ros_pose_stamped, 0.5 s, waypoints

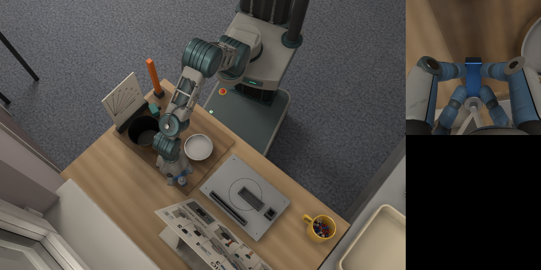R 643 -11 68, 2 0 -100, -27 96 0, 33, tips 0 -26 157, 26 0 157, 0 26 157, -26 0 157. Base. Camera 967 345 1405, -34 -23 -91, -46 89 -5
pose: {position: {x: 0.6431, y: -0.0106, z: 0.0679}, orientation: {x: -0.135, y: 0.991, z: 0.001, w: 0.010}}
gripper: {position: 0.0328}
thumb: {thumb_x: 0.0000, thumb_y: -0.0257, thumb_z: 0.1565}
index: {index_x: 0.0260, index_y: 0.0000, index_z: 0.1571}
middle: {middle_x: 0.0000, middle_y: 0.0261, middle_z: 0.1566}
ring: {ring_x: -0.0260, ring_y: 0.0000, ring_z: 0.1567}
base: {forward: 0.0000, left: 0.0000, turn_left: 0.000}

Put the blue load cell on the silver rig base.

pose: {position: {x: 0.6364, y: 0.0049, z: 0.0875}, orientation: {x: 0.032, y: 0.997, z: 0.013, w: 0.066}}
gripper: {position: 0.0182}
thumb: {thumb_x: 0.0000, thumb_y: -0.0066, thumb_z: 0.1475}
index: {index_x: -0.0034, index_y: 0.0000, index_z: 0.1408}
middle: {middle_x: 0.0000, middle_y: -0.0013, middle_z: 0.1418}
ring: {ring_x: 0.0020, ring_y: 0.0000, ring_z: 0.1415}
base: {forward: 0.0002, left: 0.0000, turn_left: 0.000}
